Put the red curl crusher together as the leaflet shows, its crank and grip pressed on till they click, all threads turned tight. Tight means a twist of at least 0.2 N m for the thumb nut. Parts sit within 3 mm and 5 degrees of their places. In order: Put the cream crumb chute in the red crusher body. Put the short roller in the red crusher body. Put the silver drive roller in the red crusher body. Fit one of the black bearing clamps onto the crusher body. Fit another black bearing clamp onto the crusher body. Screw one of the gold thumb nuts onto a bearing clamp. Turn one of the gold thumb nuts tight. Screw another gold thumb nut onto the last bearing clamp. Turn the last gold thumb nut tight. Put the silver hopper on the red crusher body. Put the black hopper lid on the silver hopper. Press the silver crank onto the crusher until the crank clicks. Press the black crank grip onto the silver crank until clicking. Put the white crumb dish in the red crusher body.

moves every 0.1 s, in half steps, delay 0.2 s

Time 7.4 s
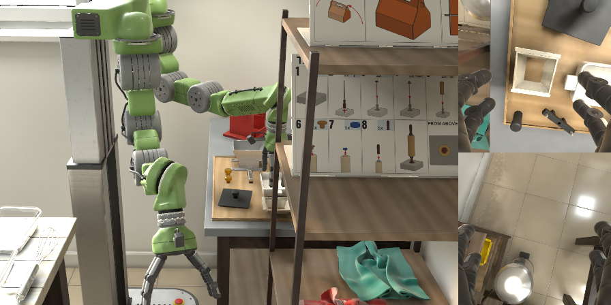C524 R476688478513587452404499472126t518426647i518574647m482574647r482426647e450659579 L540688624500600500495500600093t518555647i518445647m482445647r482555647e485641677

L503502491499510499500
L499500499499504499500
hold
hold
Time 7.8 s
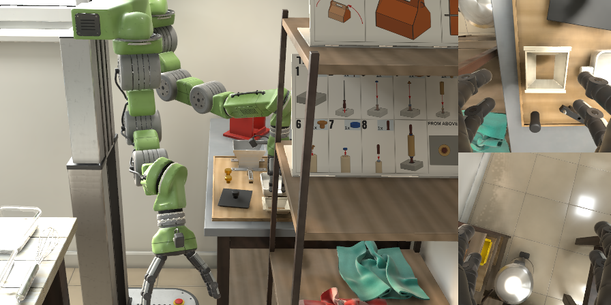C524 R476688478513587452404499472126t518426647i518574647m482574647r482426647e450659579 L541689621500600500504500600093t518555647i518445647m482445647r482555647e487640675

L499520510
L503544517
L506566525500498500500
L509572525
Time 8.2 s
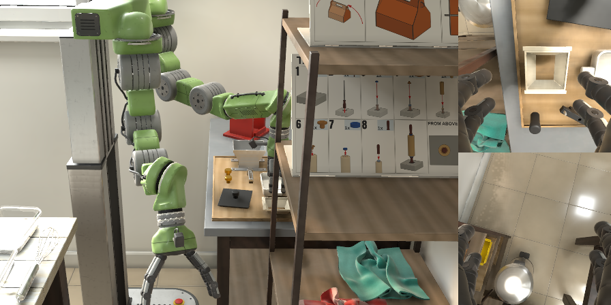C524 R476688478513587452404499472126t518426647i518574647m482574647r482426647e450659579 L541694623500600500504500600093t518555647i518445647m482445647r482555647e486643676

L506572523
L503560517499498499500
L500548508
L497538506
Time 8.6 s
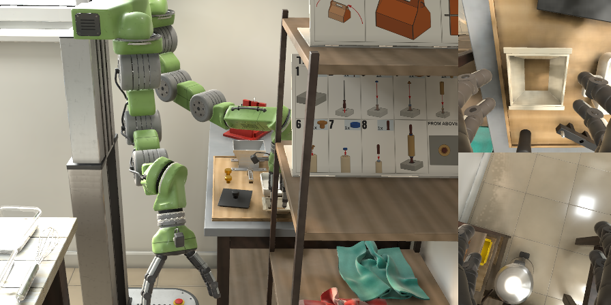C524 R476688478513587452404499472126t518426647i518574647m482574647r482426647e450659579 L543708627499600500503500600093t518555647i518445647m482445647r482555647e486650679

L497520503e501514499
hold
hold
Lt500495500i500503500m500503500r500498500
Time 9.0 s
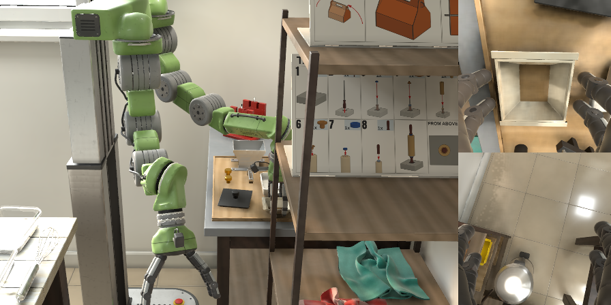C524 R476688478513587452404499472126t518426647i518574647m482574647r482426647e450660579 L543713627500600500502500600093t518555647i518445647m482445647r482555647e486653679

Lt500493500i500508500m500508500r500492500
Lt500493500i500512500m500512500r500488500
Lt500499500i500501500m500501500r500499500
L499498501t500491500i500514500m500514500r500486500
